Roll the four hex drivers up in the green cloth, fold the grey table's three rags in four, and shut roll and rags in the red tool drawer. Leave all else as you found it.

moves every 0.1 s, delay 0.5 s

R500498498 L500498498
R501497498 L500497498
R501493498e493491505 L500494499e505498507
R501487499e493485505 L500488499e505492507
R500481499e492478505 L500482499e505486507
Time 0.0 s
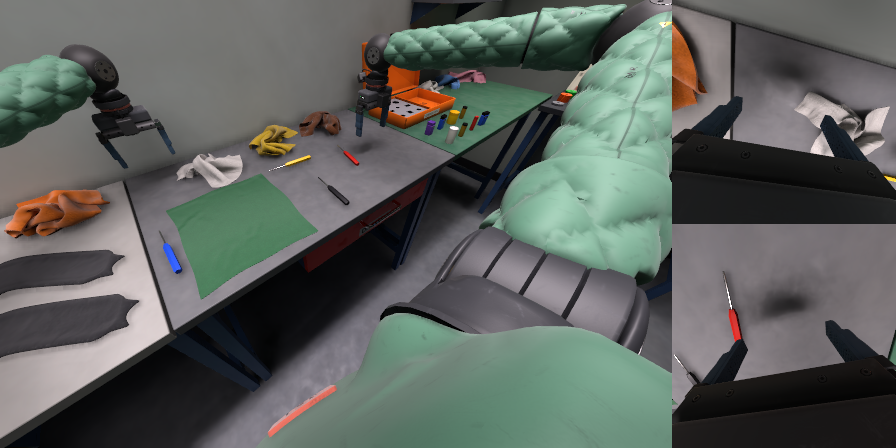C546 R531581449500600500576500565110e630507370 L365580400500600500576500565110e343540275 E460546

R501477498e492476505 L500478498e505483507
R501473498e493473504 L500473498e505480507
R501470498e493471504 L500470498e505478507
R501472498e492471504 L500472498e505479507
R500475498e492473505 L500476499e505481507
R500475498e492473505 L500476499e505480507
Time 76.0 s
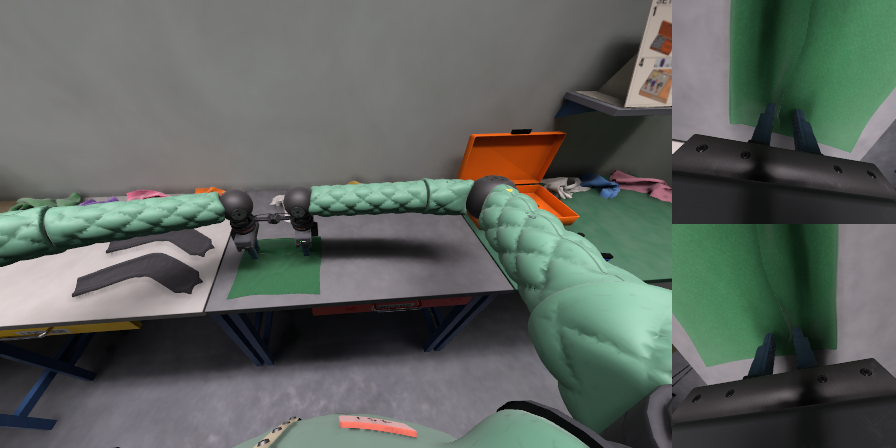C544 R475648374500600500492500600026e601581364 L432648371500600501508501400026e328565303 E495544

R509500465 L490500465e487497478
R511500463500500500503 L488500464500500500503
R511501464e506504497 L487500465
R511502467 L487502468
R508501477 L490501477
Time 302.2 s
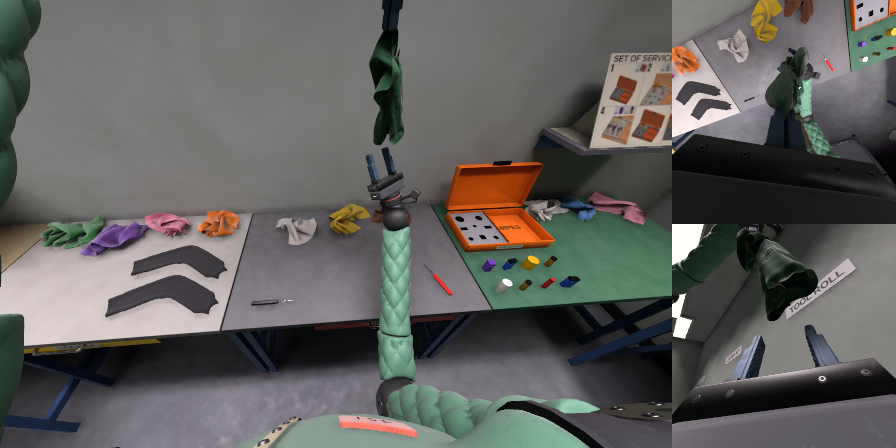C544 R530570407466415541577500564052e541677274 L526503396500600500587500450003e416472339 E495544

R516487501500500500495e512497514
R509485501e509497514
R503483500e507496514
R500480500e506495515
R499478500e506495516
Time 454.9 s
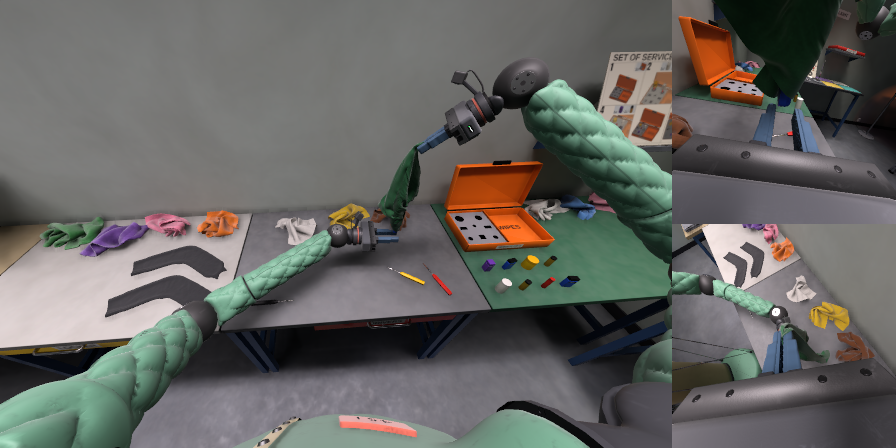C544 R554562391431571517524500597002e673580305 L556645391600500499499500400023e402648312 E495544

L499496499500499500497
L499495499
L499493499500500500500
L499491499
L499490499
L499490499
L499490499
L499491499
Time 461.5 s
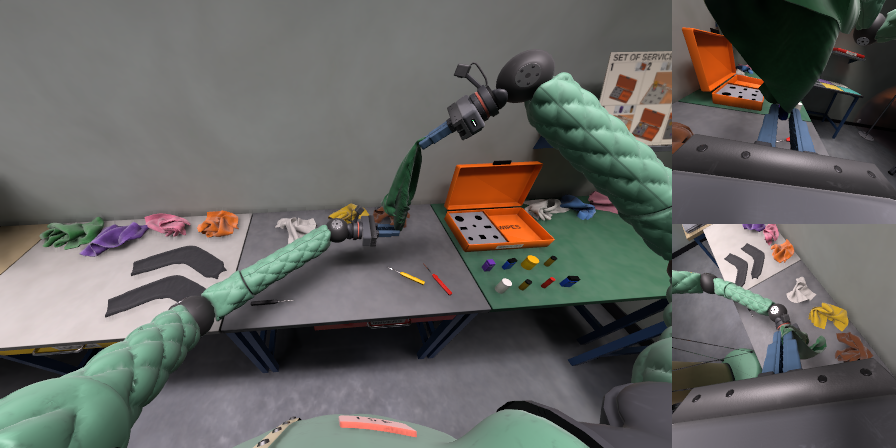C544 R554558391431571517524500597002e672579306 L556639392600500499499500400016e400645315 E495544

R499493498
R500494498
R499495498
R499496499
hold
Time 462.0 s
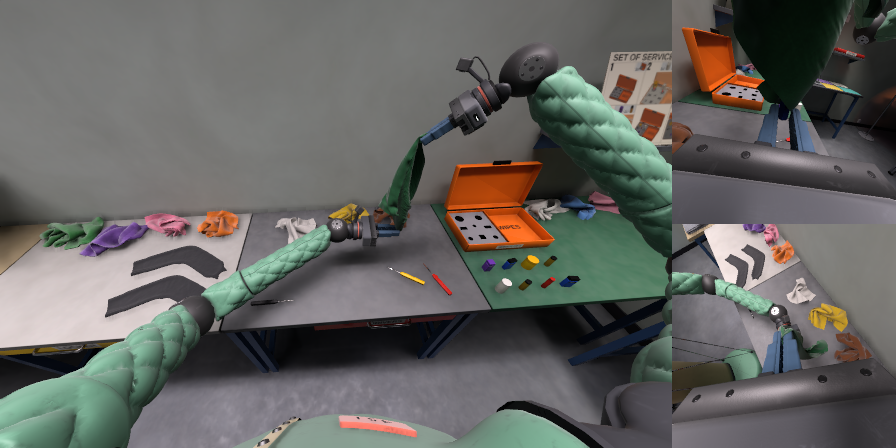C544 R554556391431571517524500597002e672578307 L556639392600500499499500400016e400645314 E495544

hold
hold
hold
hold
hold
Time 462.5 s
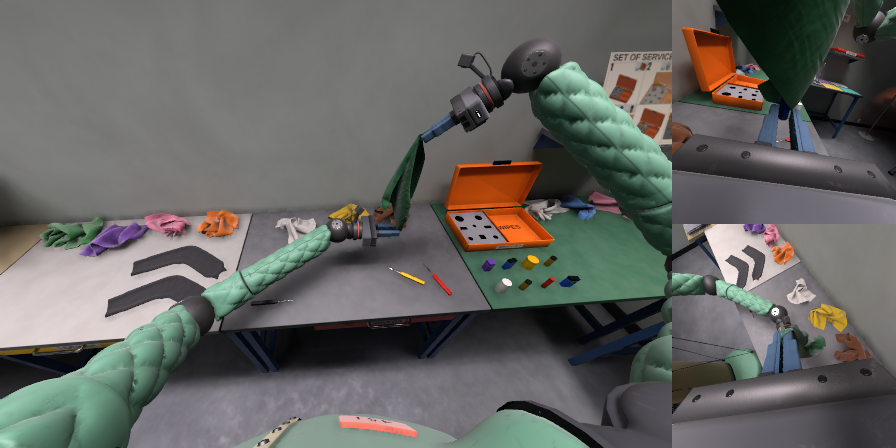C544 R555555391431571517524500597002e672578307 L556639392600500499499500400016e400645314 E495544

hold
hold
hold
hold
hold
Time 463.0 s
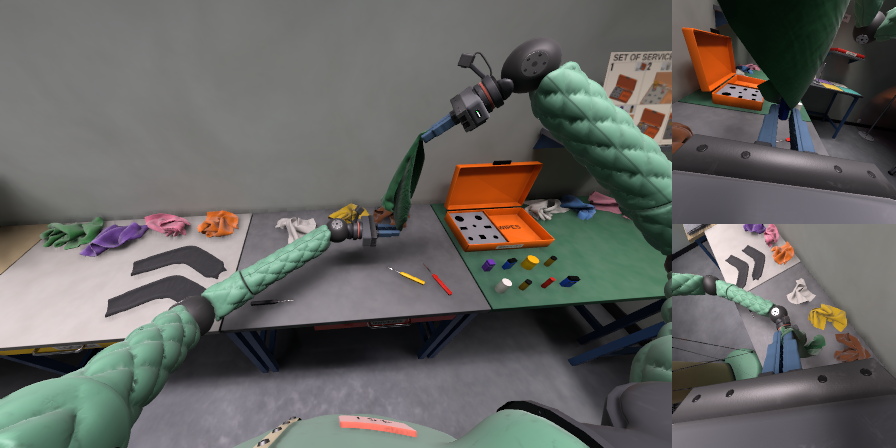C544 R555555391431571517524500597002e672578307 L556639391600500499499500400016e400645314 E495544

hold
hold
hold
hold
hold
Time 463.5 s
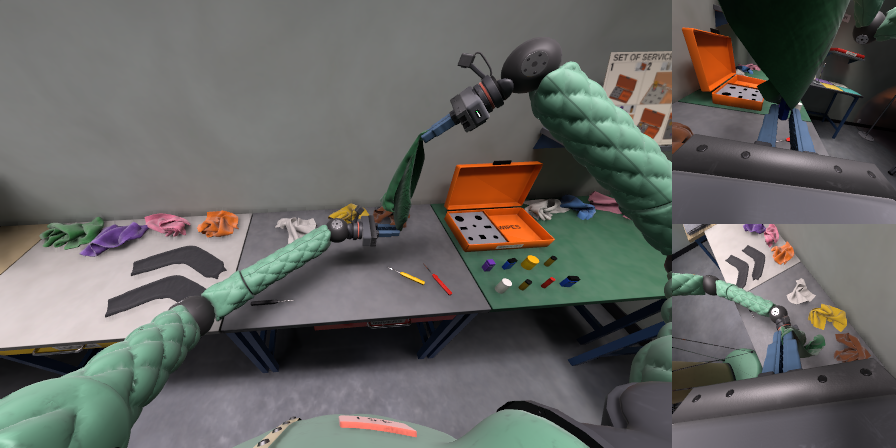C544 R555555391431571517524500597002e672578307 L556639392600500499499500400016e400645314 E495544

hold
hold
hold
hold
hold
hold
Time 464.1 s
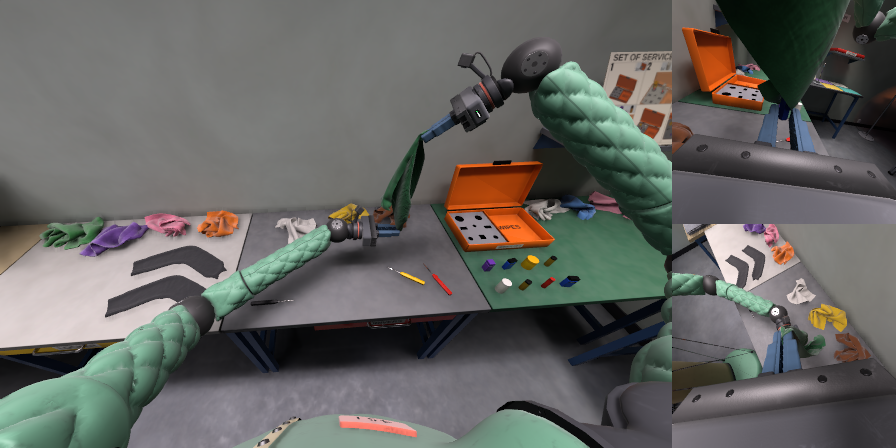C544 R555555391431571517524500597002e672578307 L556639392600500499499500400016e400645314 E495544

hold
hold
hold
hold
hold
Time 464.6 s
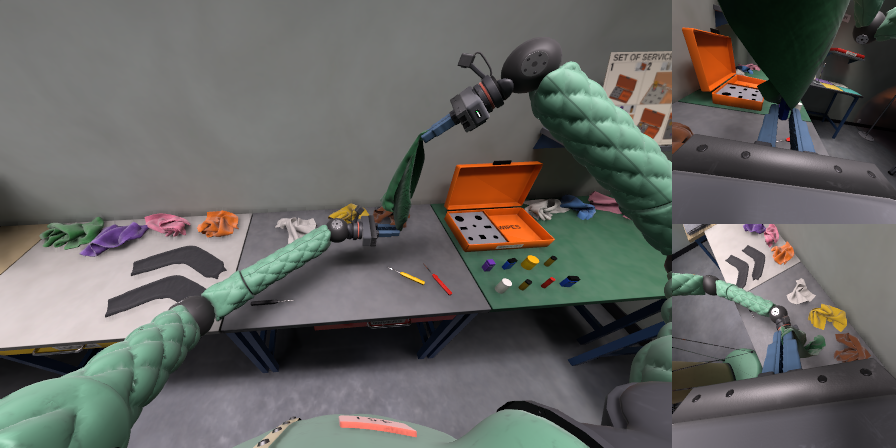C544 R555555391431571517524500597002e672578307 L556639392600500499499500400016e400645314 E495544

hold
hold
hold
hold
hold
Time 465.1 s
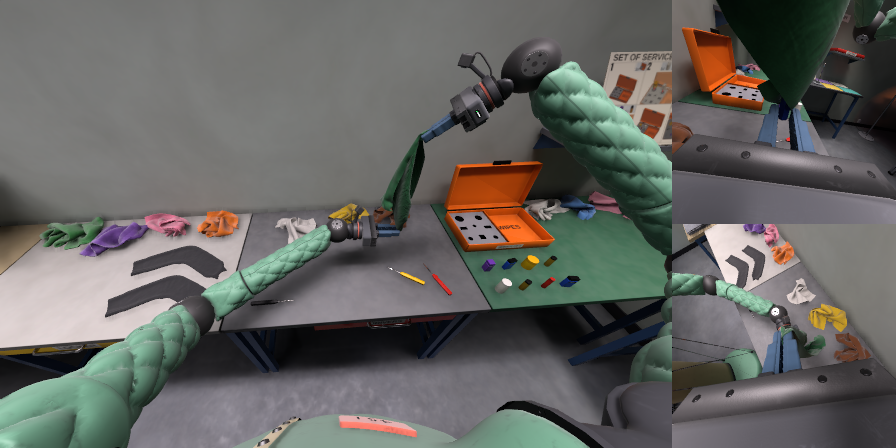C544 R555555391431571517524500597002e672578307 L556639392600500499499500400016e400645314 E495544

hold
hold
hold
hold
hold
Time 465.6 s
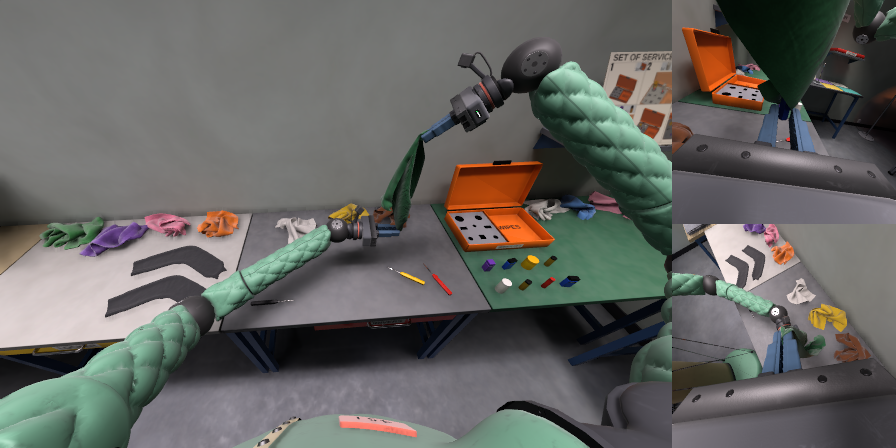C544 R555555391431571517524500597002e672578307 L556639392600500499499500400016e400645314 E495544

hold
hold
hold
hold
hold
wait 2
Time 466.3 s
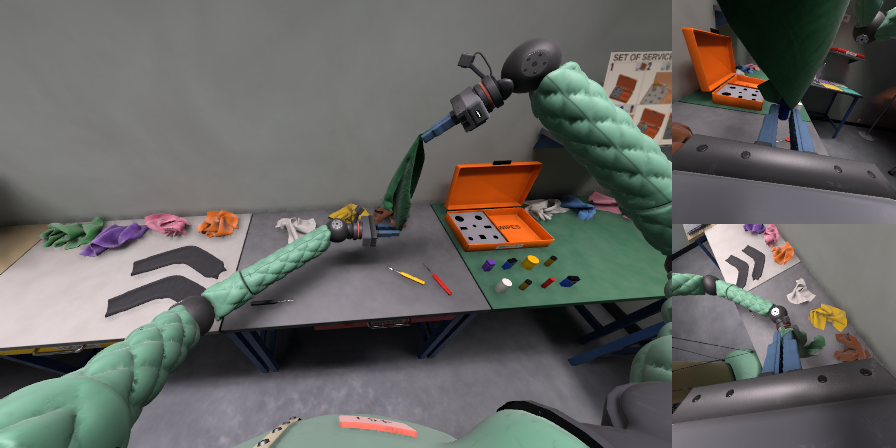C544 R555555391431571517524500597002e672578307 L556639392600500499499500400016e400645314 E495544

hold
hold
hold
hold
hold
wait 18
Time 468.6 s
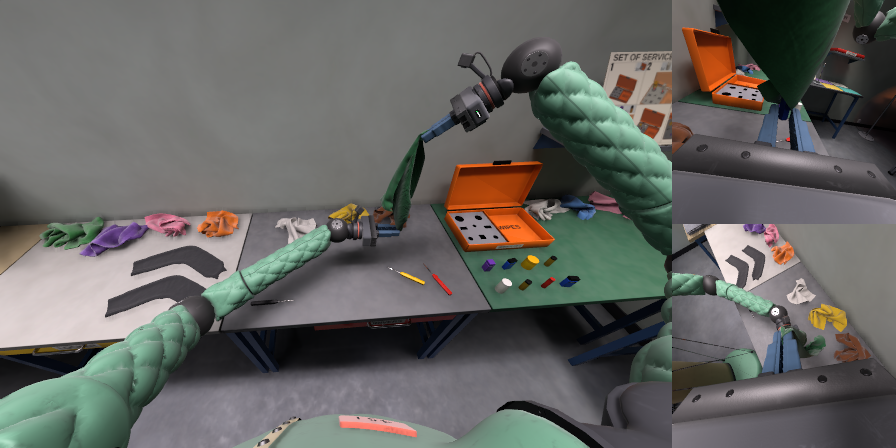C544 R555555391431571517524500597002e672578307 L556639392600500499499500400016e400645314 E495544

R499497498
R499496498
R499495498
R499494499
R499493499
R499493499
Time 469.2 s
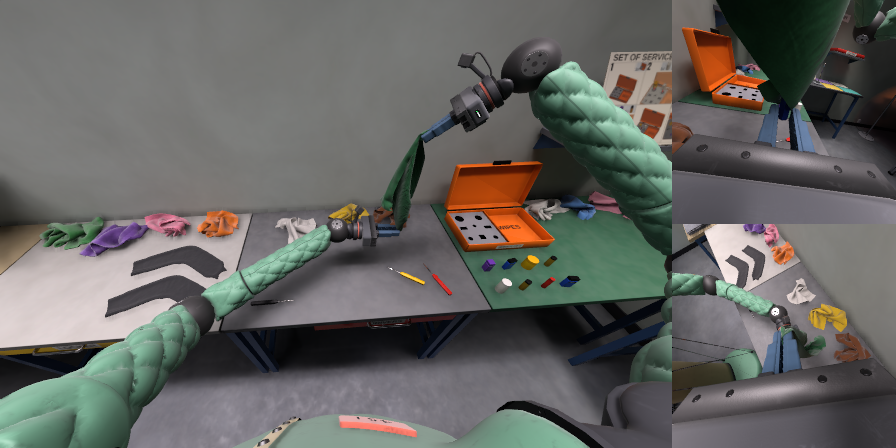C544 R555555391431571517524500597002e672578307 L556639392600500499499500400016e400645314 E495544

R499493498
R499492498
R499492498
R499492498
R500492498
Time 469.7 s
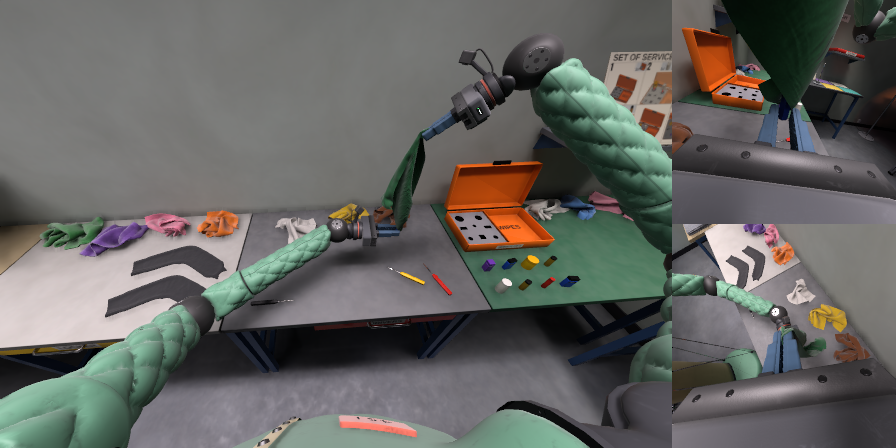C544 R555553391431571517524500597002e672577308 L556639392600500499499500400016e400645314 E495544

R500491499
R500491499
R499491498
R499492498
R499492498
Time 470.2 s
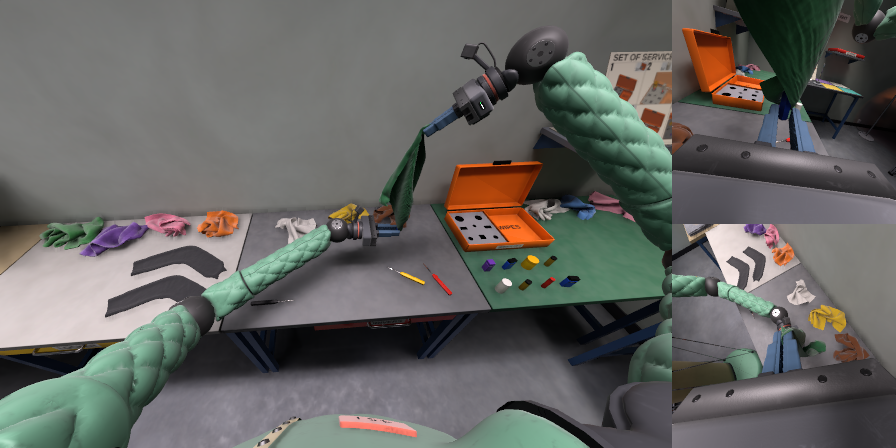C544 R555551391432571517524500597002e671577309 L556638392600500499499500400016e400645314 E495544

R500492499
R500492499
R500493499
R499494498
hold
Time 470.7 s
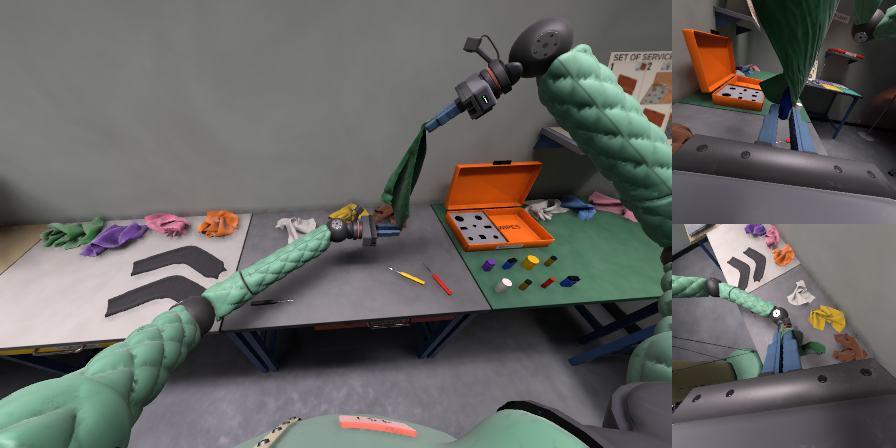C544 R555548391432571517524500597002e671576310 L556638392600499499499500400016e401645314 E495544

hold
hold
hold
hold
hold
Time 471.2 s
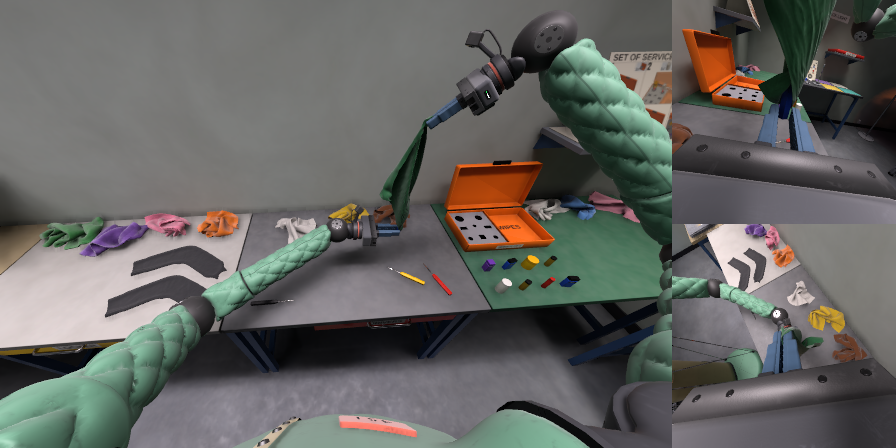C544 R555546391432571517524500597002e670575311 L556638392600499499499500400016e401645314 E495544

hold
hold
hold
hold
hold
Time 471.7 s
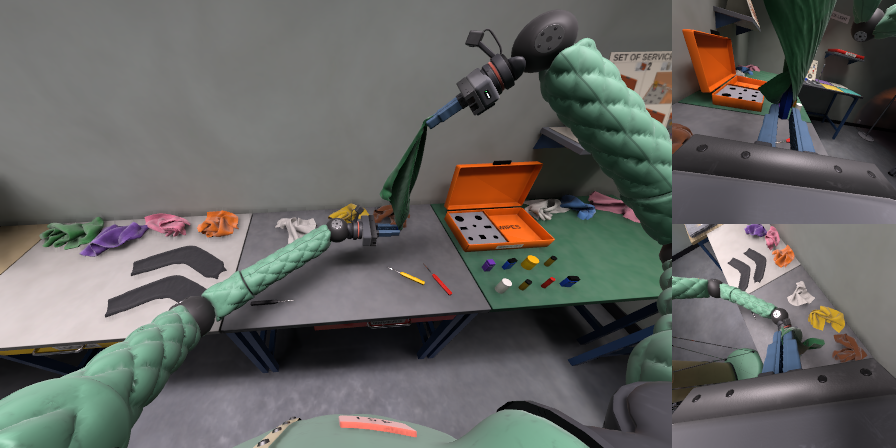C544 R555546391432571517524500597002e670575311 L556638392600499499499500400016e401645314 E495544

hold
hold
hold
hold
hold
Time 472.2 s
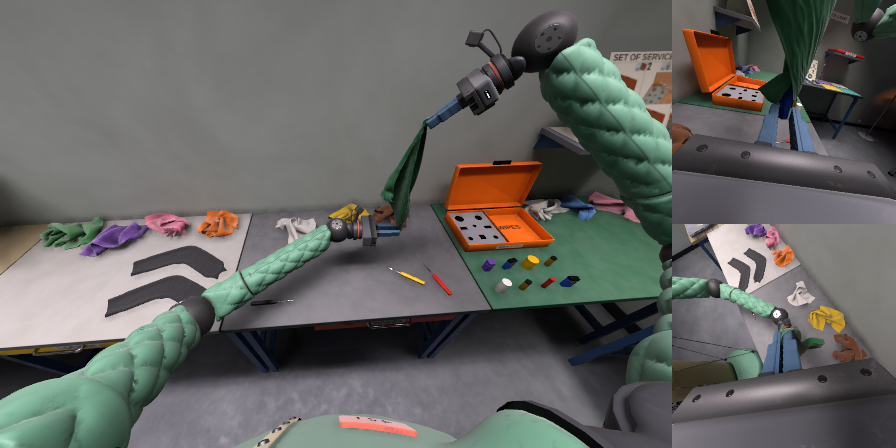C544 R555546391432571517524500597002e670575311 L556638392600499499499500400016e401645314 E495544

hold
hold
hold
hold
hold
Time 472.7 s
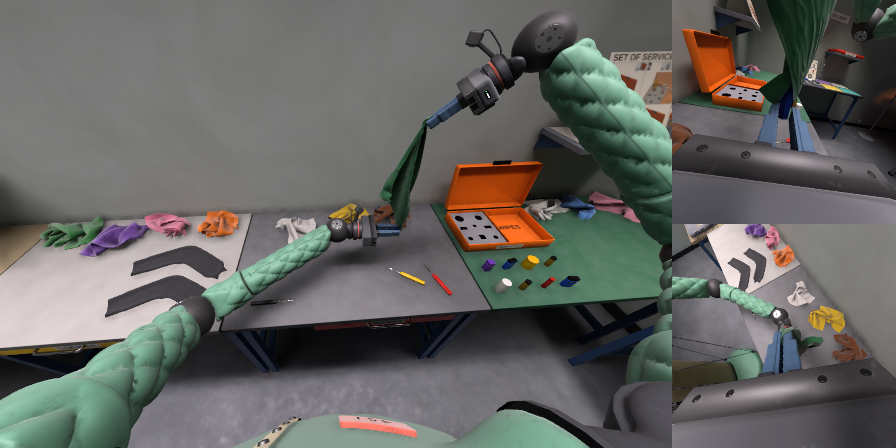C544 R555546391432571517524500597002e670575311 L556638392600499499499500400016e401645314 E495544

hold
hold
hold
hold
R499496499
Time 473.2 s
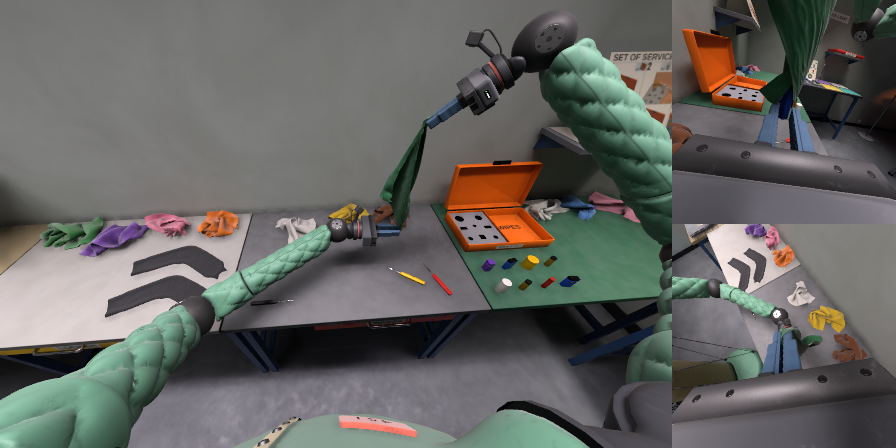C544 R555546391432571517524500597002e670575311 L556638392600499499499500400016e401645314 E495544

R499495499
R500494499
R500493498
R500491498
R500491498501500501500
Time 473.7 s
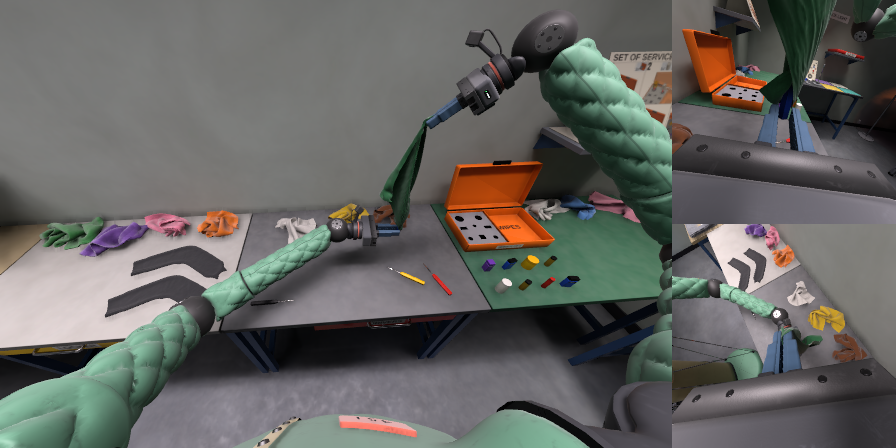C544 R555546391432571517524500597002e670575311 L556638392600499499499500400016e401645314 E495544

R500493498 L499499499500500500497
R499494498 Le504498504
R499494499
R499494499
R499495499
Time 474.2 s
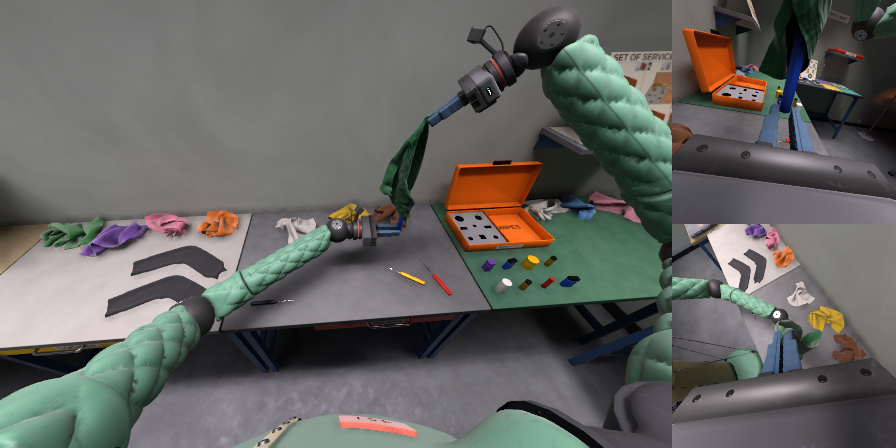C544 R556544391432571517524500597002e670575311 L556638391600500499499500400015e401645314 E495544

R499495498
hold
hold
hold
hold
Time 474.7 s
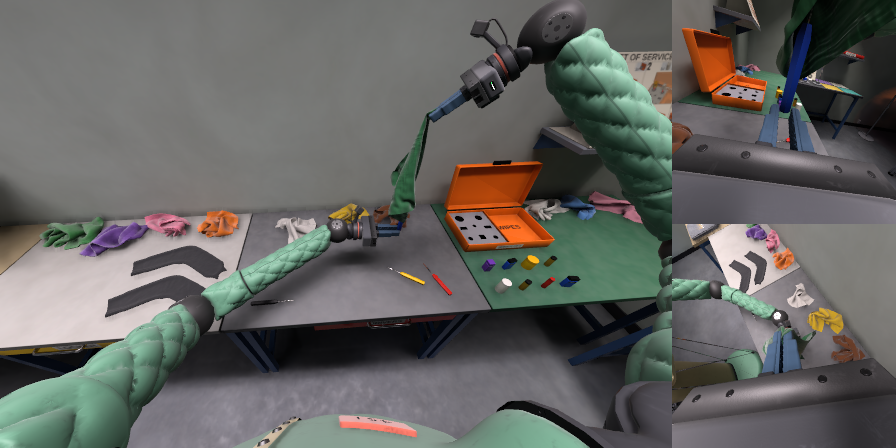C544 R556542391431571517524500597002e670574312 L556639391600500499499500400015e400645315 E495544

hold
hold
hold
hold
hold
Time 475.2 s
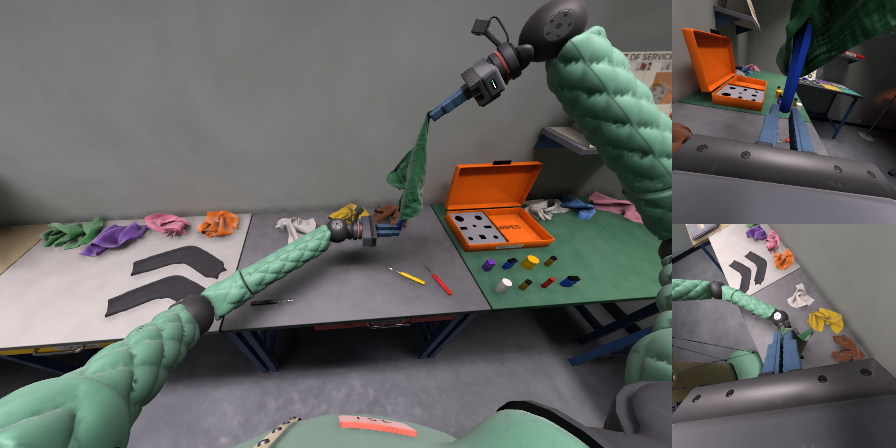C544 R556542391431571517524500597002e670574312 L556639391600500499499500400015e400645315 E495544

hold
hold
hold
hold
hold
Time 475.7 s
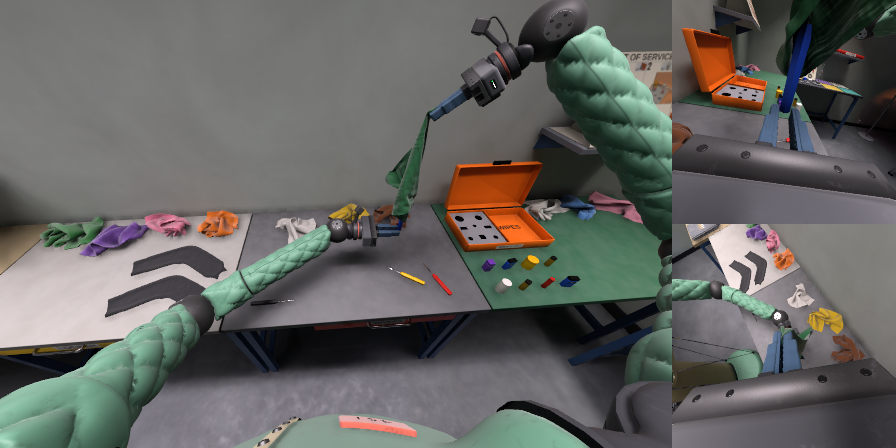C544 R556542391431571517524500597002e670574312 L556639391600499499499500400015e400645315 E495544

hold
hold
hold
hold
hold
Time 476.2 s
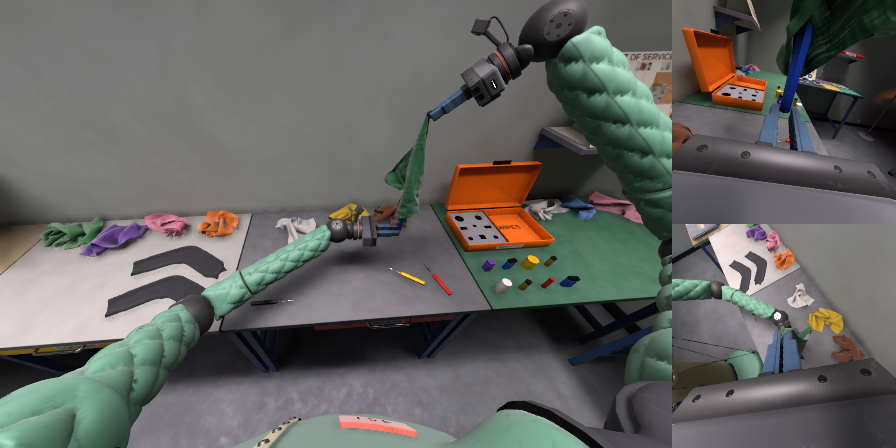C544 R556542391431571517524500597002e670574312 L556639391600499499499500400015e400645315 E495544

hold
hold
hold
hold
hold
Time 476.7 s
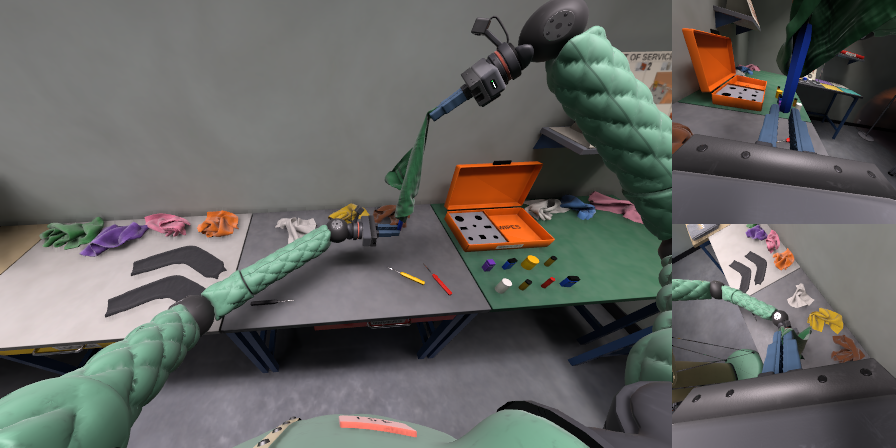C544 R556542391431571517524500597002e670574312 L556639391600499499499500400015e400645315 E495544

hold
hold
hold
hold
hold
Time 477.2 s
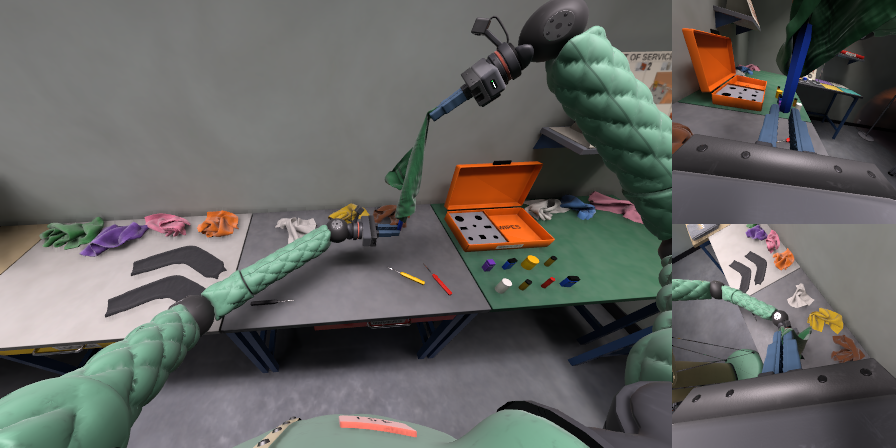C544 R556542391431571517524500597002e670574312 L556639391600499499499500400015e400645315 E495544

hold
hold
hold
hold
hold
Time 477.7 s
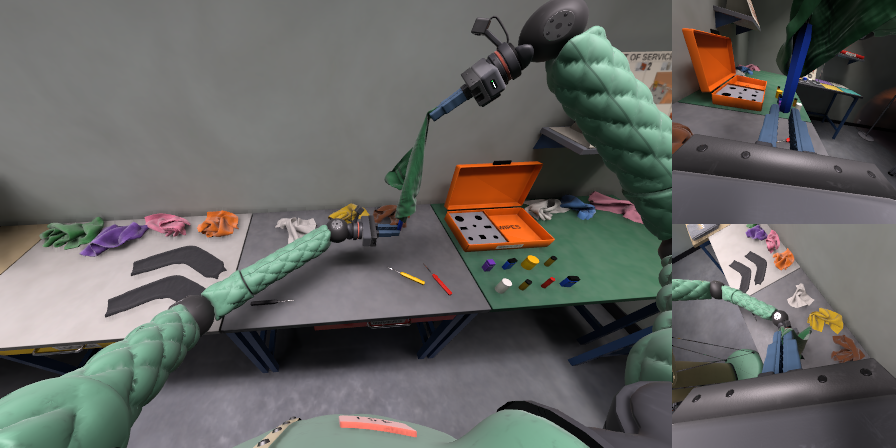C544 R556542391431571517524500597002e670574312 L556639391600499499499500400015e400645315 E495544

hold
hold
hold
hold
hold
R499499498
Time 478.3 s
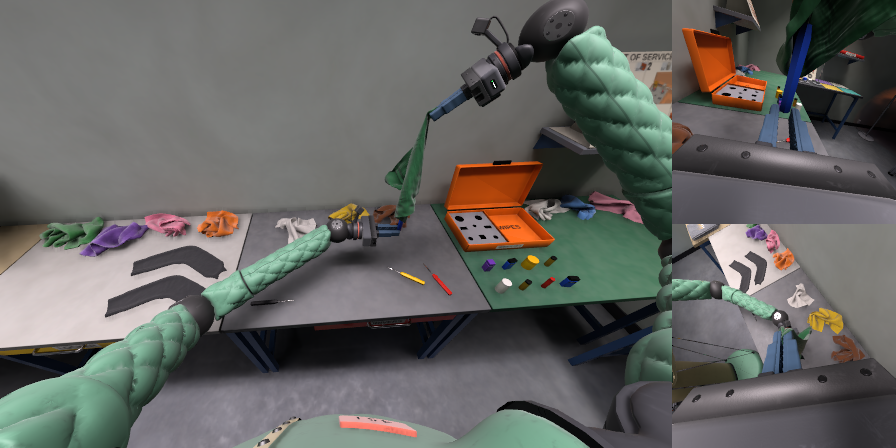C544 R556542391431571517524500597002e670574312 L556639391600499499499500400015e400645315 E495544

R499501498
R498503498
R498504499
R498506499
R499505499
R498504498
R498502498
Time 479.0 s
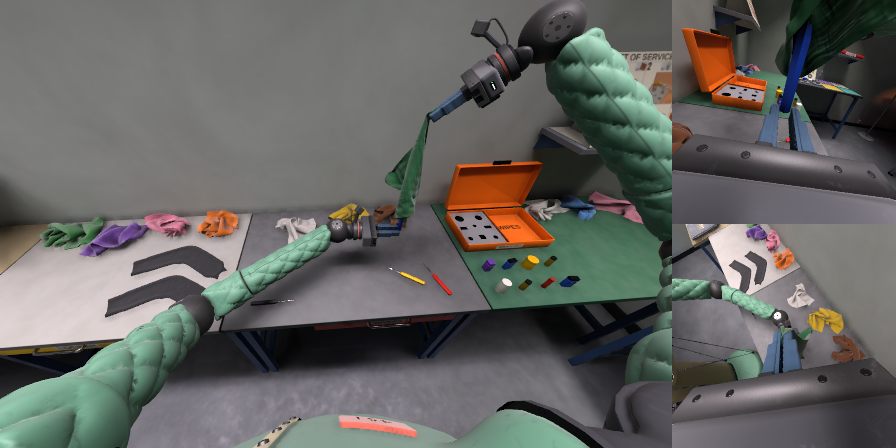C544 R556543391431570517524500597002e670574311 L556639391600500499499500400015e400645315 E495544

R498501498
R499500498
hold
hold
hold
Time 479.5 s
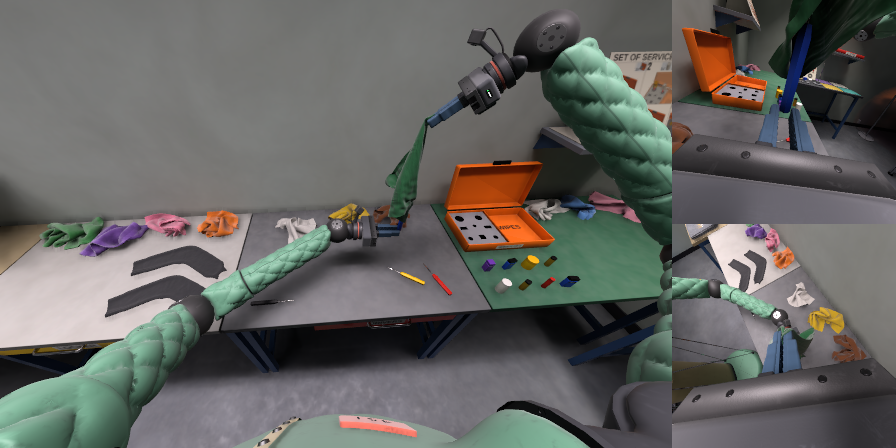C544 R555546391431570517524500597002e671576310 L556639391600500499499500400015e400645315 E495544

hold
hold
L499498498500500500505
hold
hold
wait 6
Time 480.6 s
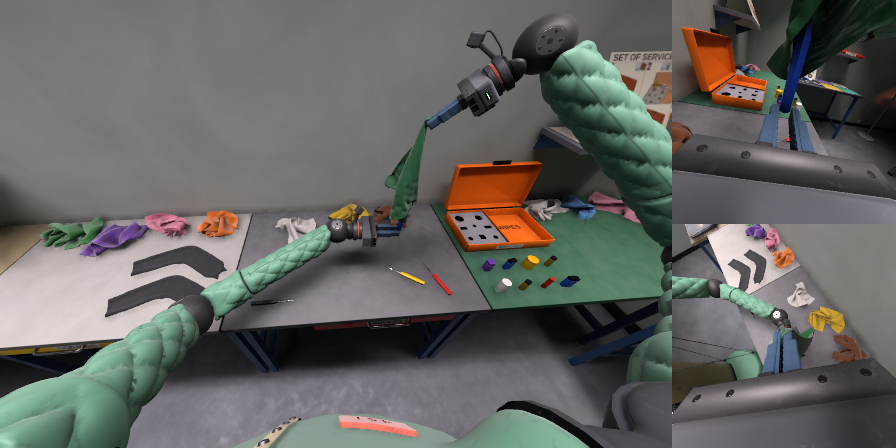C544 R556546391431570517524500597002e671576310 L556639391600500499499500400015e400645315 E495544

hold
hold
hold
hold
hold
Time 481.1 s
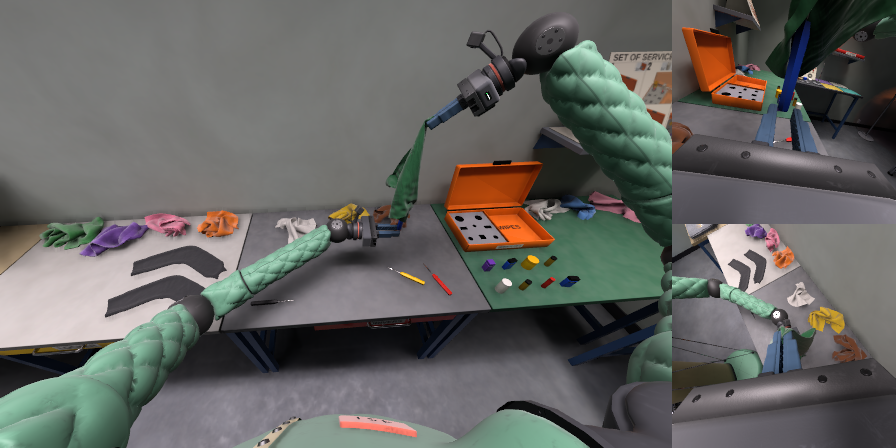C544 R556546391431570517524500597002e671576310 L556639391600500499499500400020e400645315 E495544

L500497499
L501496499
L501494499
L501494499
L501493499
